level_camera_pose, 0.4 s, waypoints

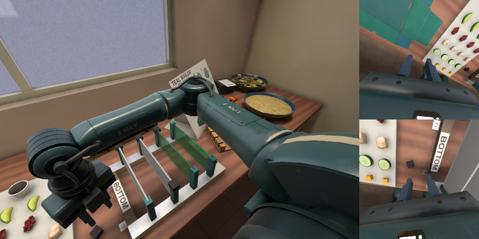R -191 385 157, 1 100 0, 52 0 85, 35. L -522 275 -86, 0 100 0, 59 0 81, 35. Base. Camera 493, 0 59 81, 100 0 0
R452596289501600500552500585035 L370569229500600500559500581035 B500500500

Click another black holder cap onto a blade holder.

R444607286500600500546500589035
